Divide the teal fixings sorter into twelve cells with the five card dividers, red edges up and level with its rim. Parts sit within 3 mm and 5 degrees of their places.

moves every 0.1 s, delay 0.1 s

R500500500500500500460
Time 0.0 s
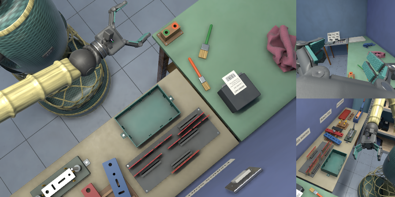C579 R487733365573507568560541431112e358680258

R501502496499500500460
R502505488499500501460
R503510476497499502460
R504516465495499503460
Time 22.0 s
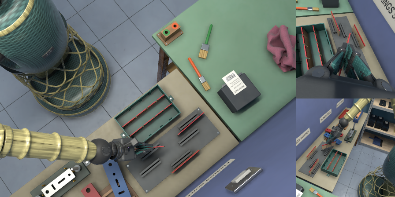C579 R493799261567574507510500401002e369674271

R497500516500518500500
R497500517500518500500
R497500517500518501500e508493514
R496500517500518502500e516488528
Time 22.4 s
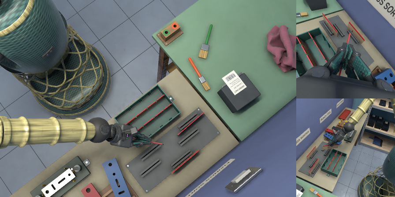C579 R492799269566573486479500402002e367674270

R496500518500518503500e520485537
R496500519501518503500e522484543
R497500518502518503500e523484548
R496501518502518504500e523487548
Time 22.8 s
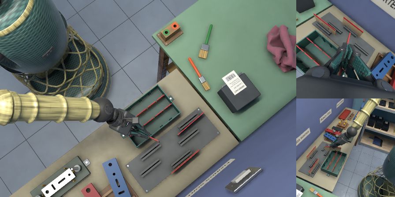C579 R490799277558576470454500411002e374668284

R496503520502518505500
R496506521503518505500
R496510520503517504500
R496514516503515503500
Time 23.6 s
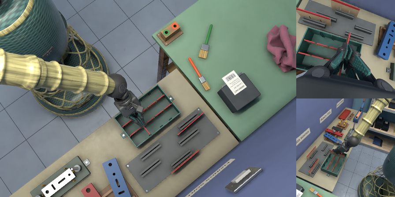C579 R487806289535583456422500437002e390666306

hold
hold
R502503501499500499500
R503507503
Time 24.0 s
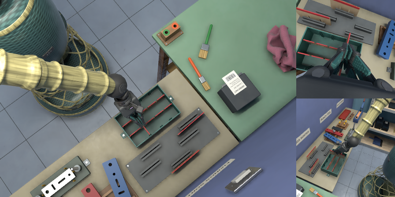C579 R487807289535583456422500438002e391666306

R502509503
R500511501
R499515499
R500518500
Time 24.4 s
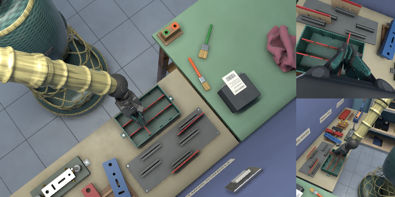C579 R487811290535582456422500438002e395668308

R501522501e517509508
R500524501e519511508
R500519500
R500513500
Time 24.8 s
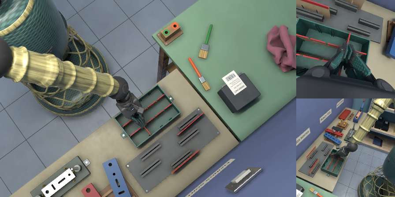C579 R487820290535583456422500438002e401672311

R500507500
hold
hold
R500501500500500500510
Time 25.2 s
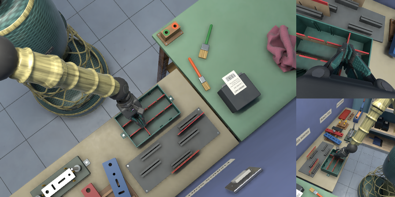C579 R487823290535582456422500438002e404673311

R500501500500500500508
hold
hold
R500498500
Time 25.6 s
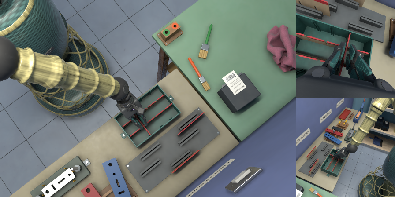C579 R487823290535582456422500438014e404674311

R500491500
R500484500500499500500
R501477500499497499500
R504476500499494499500
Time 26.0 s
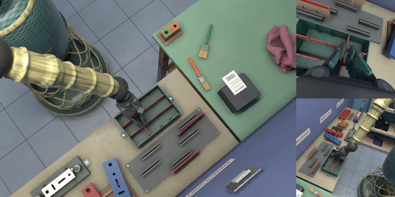C579 R488818290536582456422500437014e401672310

R512477500498489499500
R520482499497484498500e491496496
R524489499497482497500
R525494500498482497500
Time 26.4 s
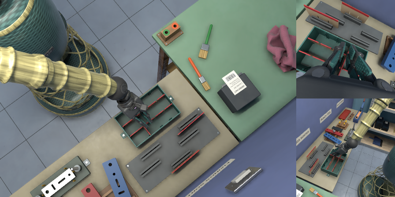C579 R494809289546580461436499424014e395668309

R524498500499482497500
R522500499499481497500
R522499499499481497500
R521500500499481497500
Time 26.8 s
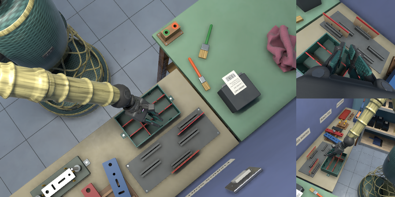C579 R504809289558577473459499409014e394671300

R520500501499481498500
R520500500500481498500
R520500500500482499500
R519500500500482499500
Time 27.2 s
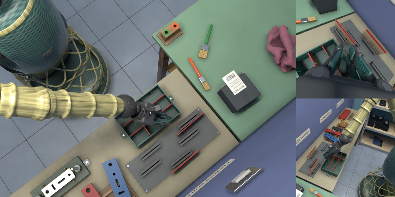C579 R513808290565575490486499401014e394677287

R519500501500481500500
R520499500501481500500
R520499500501481501500
R520500501500481501500
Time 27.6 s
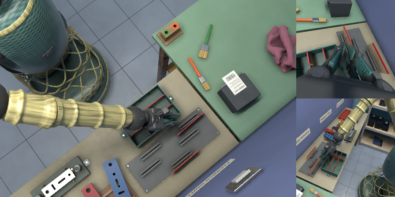C579 R521808290565576509514499401014e398680285

R521500501499482502500
R522500500499482502500e520514504
R523500500499482502500
R523502499499482502500
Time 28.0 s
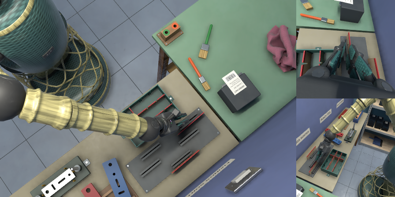C579 R530809290557578525541499409014e406685288

R525504500499483502500
R525507501499484502500
R518510500499489502500
R510510499499494501500
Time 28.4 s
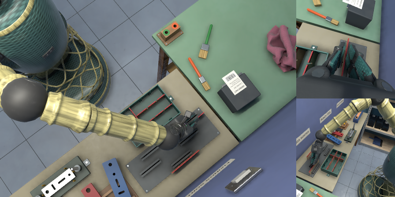C579 R541811290546581537562500422014e417695289

R503506500
hold
hold
hold
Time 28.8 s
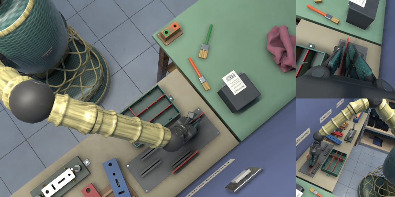C579 R542813289545581538565500424014e420699289

hold
R501508500
R502516499
R502520499
R501517499
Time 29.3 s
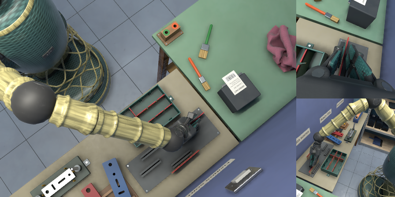C579 R543816289545581538565500424014e421701288

R499509500
hold
hold
hold
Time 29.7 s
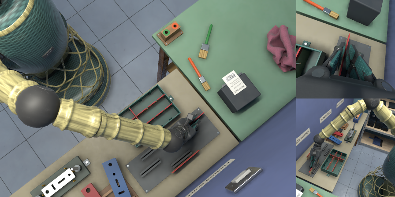C579 R543821289545581538565500424014e422703286

R500500500500500500486
hold
hold
hold
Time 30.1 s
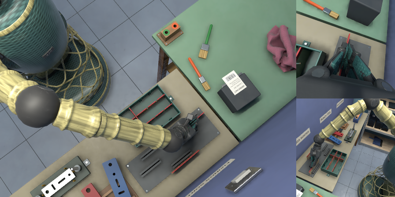C579 R543821289545581538565500424002e422703286

R500499501
R500492501
R500484500
R500474500
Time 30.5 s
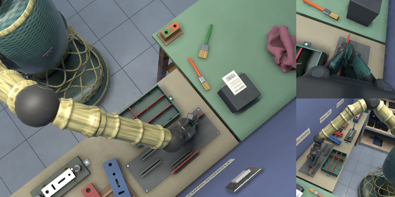C579 R543819289545581538565500424002e422703287

R500468500
R499467501501503499500
R498471502502508497500
R494477504503513495500
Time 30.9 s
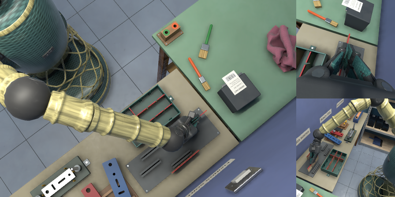C579 R543806289547580537562500422002e418696290

R490482506504516495500
R487487507504517494500
R487492508503517494500
R486495508502518495500
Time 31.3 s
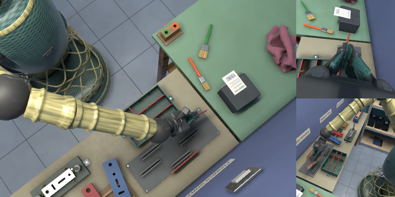C579 R538799292562574528541500409002e408687289

R486497507501518496500
R486498508501518496500
R487500507501518496500
R487501507501518497500
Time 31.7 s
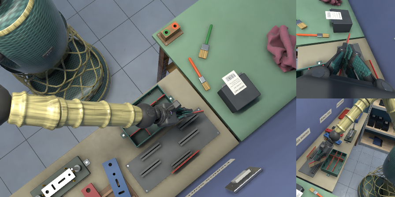C579 R532798295572568511515500401002e399683283

R487500507500518498500
R487499508500519500500e498494506
R487500508500519501500e503489520
R487500508500519501500e506486529
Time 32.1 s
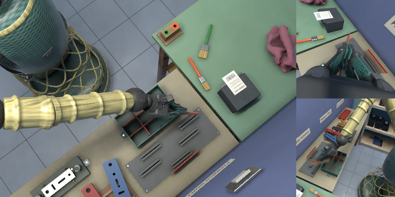C579 R527798298574567493491500400002e395683278

R487500508500519502500
R486500508501519503500
R486501509501518504500
R485502508502518505500
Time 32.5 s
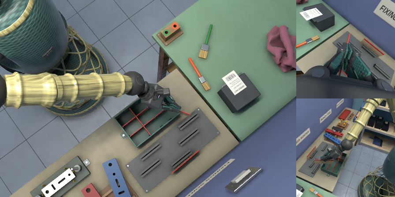C579 R520798301567569471460501408002e397677291

R485503508503518506500
R485505509504518506500
R485507509504518505500
R487511508504517505500
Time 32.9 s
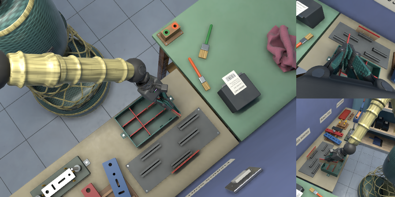C579 R514800305552575459437501423002e400673304

R490514506504515505500
R494515504503511504500
R497512502502506502500e509505504
R499506501501503501500
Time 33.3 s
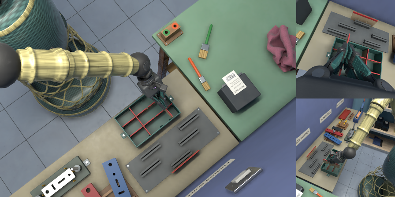C579 R510806307538580454423500436002e405676307

R500501501501501500500
R500500500
hold
R500500500
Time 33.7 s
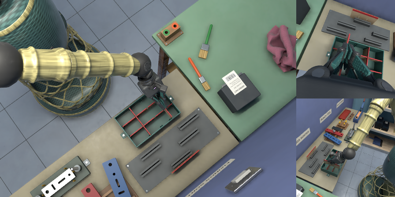C579 R510807307537581454422501438002e406676307

R501503500
R501506500
R501510500
R500512500
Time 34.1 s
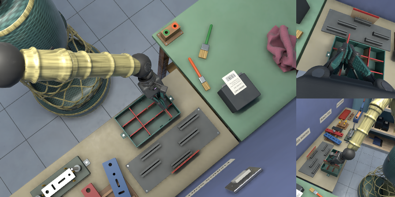C579 R510808307537581454422501438002e407677307

R500514500
R500517500
R500522500
R500524500e514514496
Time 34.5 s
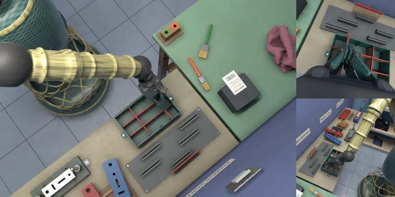C579 R510815307537581454422501438002e411680308

R500520500e511515488
R500513500e507512486
R500506500e504507491
Re501503496
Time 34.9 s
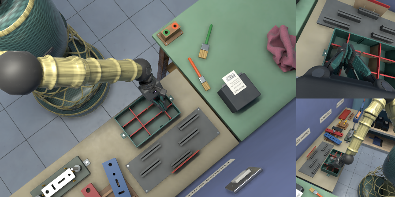C579 R510822307538580454422501438002e415685305

R500502500500500500500
hold
hold
hold
R500502500500500500510
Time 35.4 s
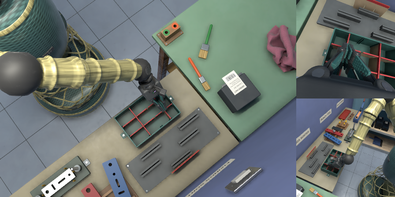C579 R510822307538580454422501438002e415685304

R500502500500500500508
hold
hold
R500497501
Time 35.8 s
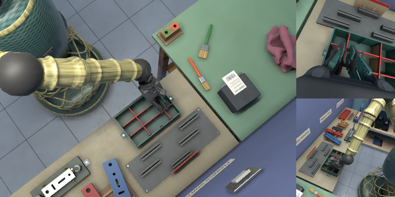C579 R510823307538580454422501438014e416686304

R500490501
R501483499500499500500
R501477497499497500500
R503474493498493499500
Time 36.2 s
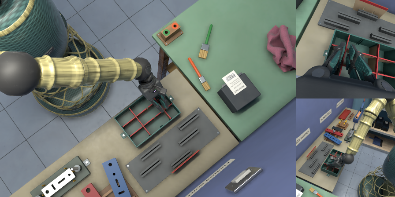C579 R510819307538580454422501437014e413684304

R507477485498488497500
R510484477497484496500
R511492473497483496500
R512497475497482496500
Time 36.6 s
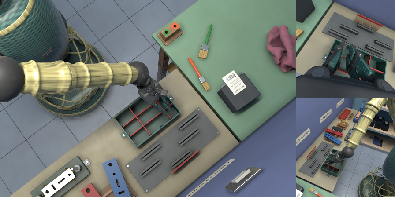C579 R512810303546578457431501427014e406680298

R512499476497482496500
R511500477498482496500
R510500477498482497500
R510499478499481497500
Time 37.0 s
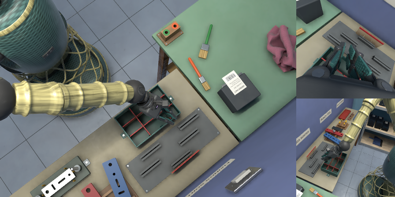C579 R518809291562573470456500410014e400682285

R509499480499481498500
R509500479500481498500
R509500480500482499500
R509500479500482500500
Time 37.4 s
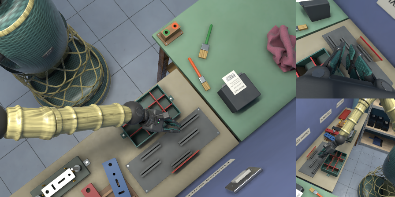C579 R522809282570571488483500401014e394688271

R510499480500481500500
R510500481500481501500
R510500479500482502500
R510499479499482503500e517504511
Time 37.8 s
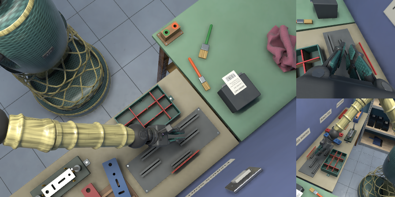C579 R526809273570571507511500401014e396689272

R509500479499482504500
R509501477499482504500
R511501476498482504500
R511501475498482504500
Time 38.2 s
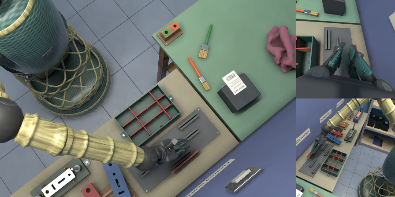C579 R530809263561575525537500407014e404692275

R511504474497484504500
R510508475497486504500
R508510483498490503500
R504511490499494501500
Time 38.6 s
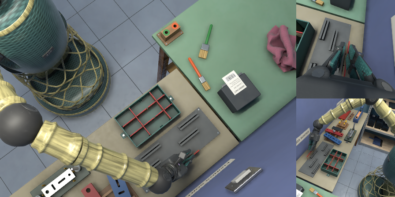C579 R535811252548580535559500419014e413703273

R502506497
hold
hold
hold
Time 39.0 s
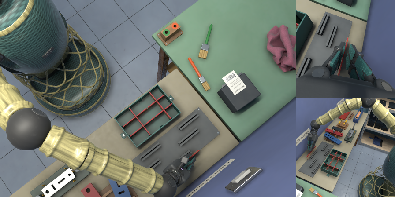C579 R536814249545581537564500423014e415708272

hold
R500501500
R500507499
R500514499
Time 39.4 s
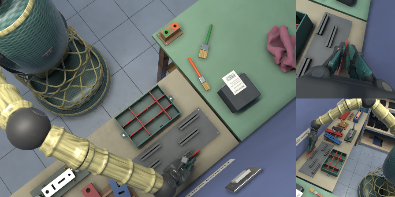C579 R536814249546581537563500423014e415707272

R500517499500500501500
R500515500
R500509501
hold
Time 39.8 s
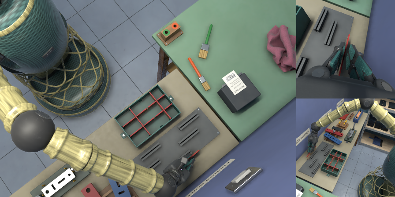C579 R536821249545581537563500423014e417711270

hold
hold
R500500500500500500486
hold
hold
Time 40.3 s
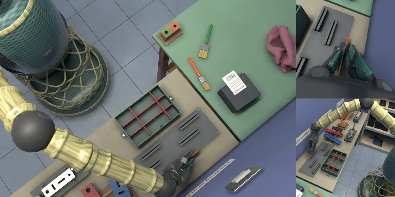C579 R536821249545581537563500423013e417712270

hold
R500498500
R500492500
R500484500
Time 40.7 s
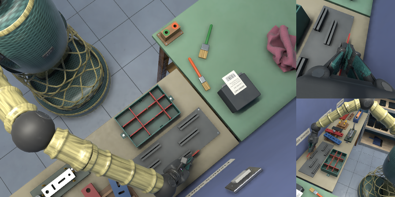C579 R536821249545581537563500423002e417711270

R499474501
R499468501500501500500
R499466502501504499500
R498467505501507498500
